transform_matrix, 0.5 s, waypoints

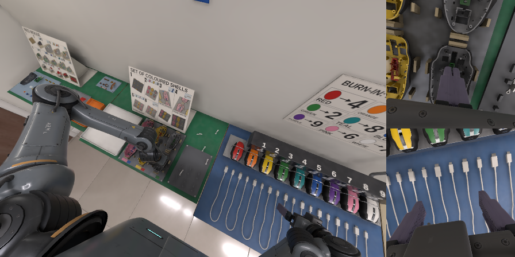R 296 -403 147, 34 0 -94, 0 -100 0, 94. L 265 248 41, 6 0 -100, -1 -100 0, 1. Base. Head 25 66. Camera 214 25 794, 37 17 -91, 42 -91 0
right matrix: 0.940 0.004 0.342 0.296 0.003 -1.000 0.005 -0.403 0.342 -0.003 -0.940 0.147; gripper: 0.094
left matrix: 0.998 -0.014 0.063 0.265 -0.014 -1.000 0.003 0.248 0.063 -0.003 -0.998 0.041; gripper: 0.001
base: 0.000 0.000 0.000
head: 0.436 1.150

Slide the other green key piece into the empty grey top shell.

right matrix: 0.940 0.004 0.342 0.296 0.003 -1.000 0.004 -0.403 0.342 -0.003 -0.940 0.147
left matrix: 1.000 -0.014 -0.001 0.255 -0.014 -1.000 -0.002 0.247 -0.001 0.002 -1.000 0.039; gripper: 0.000
head: 0.434 1.151
